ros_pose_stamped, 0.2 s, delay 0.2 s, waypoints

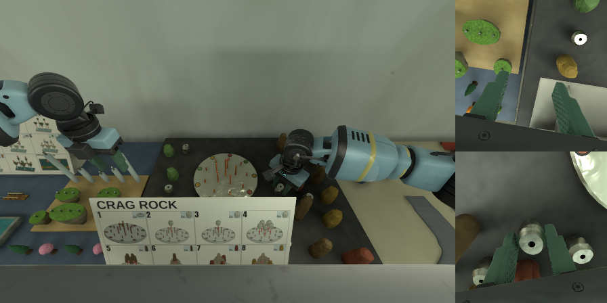R 439 -188 59, 1 0 -100, 74 67 1, 32. L 414 321 212, 0 0 -100, -6 -100 0, 52. Base. Head 0 46. Camera 127 0 567, 70 0 -72, 0 -100 0
right_pose: {position: {x: 0.4393, y: -0.1883, z: 0.0592}, orientation: {x: 0.407, y: 0.914, z: 0.003, w: 0.005}}
right_gripper: {position: 0.0320}
left_pose: {position: {x: 0.4137, y: 0.3209, z: 0.2121}, orientation: {x: -1.000, y: 0.028, z: 0.000, w: 0.002}}
left_gripper: {position: 0.0524}
base: {forward: 0.0000, left: 0.0000, turn_left: 0.000}
head: {pan: -0.001, tilt: 0.801}

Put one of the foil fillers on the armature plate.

right_pose: {position: {x: 0.4624, y: -0.1319, z: 0.1259}, orientation: {x: 0.535, y: 0.845, z: 0.005, w: 0.000}}
right_gripper: {position: 0.0284}
left_pose: {position: {x: 0.4406, y: 0.2566, z: 0.1264}, orientation: {x: -0.982, y: 0.190, z: 0.002, w: 0.004}}
base: {forward: -0.0004, left: 0.0001, turn_left: 0.000}
head: {pan: 0.003, tilt: 0.798}
